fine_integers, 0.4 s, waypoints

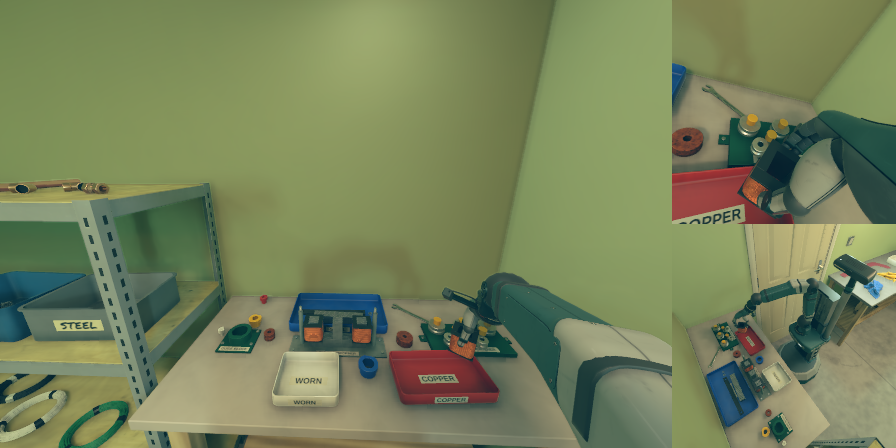R 533 -137 995, 13 18 -98, 81 -58 0, 52, tips 15 13 124, 21 80 125, 4 81 126. Camera 34 176 1424, 96 4 -26, 4 -100 0
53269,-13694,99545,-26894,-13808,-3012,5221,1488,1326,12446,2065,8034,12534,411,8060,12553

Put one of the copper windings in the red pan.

53163,-14240,97729,-27003,-13739,-2901,3746,1640,3615,12046,2029,6600,12352,441,7034,12343
